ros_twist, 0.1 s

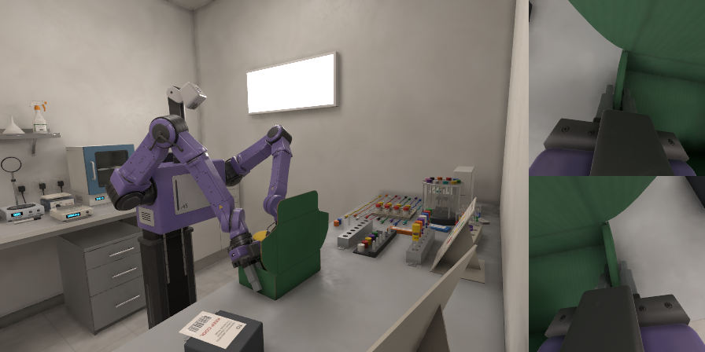R 525 -92 825, 55 -9 -83, -8 -100 5, 15. L 540 134 833, 58 0 -81, -6 -100 -4, 16. Base. Camera 1050 -681 1262, -63 76 -14, 77 64 -4

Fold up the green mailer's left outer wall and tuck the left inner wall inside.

right_twist: {linear: {x: 0.000, y: 0.000, z: 0.000}, angular: {x: 0.00, y: 0.00, z: 0.00}}
right_gripper: {position: 0.011}
left_twist: {linear: {x: -0.007, y: -0.001, z: -0.037}, angular: {x: 0.00, y: 0.00, z: 0.00}}
left_gripper: {position: 0.012}
cmd_vel: {linear: {x: 0.000, y: 0.000}, angular: {z: 0.00}}
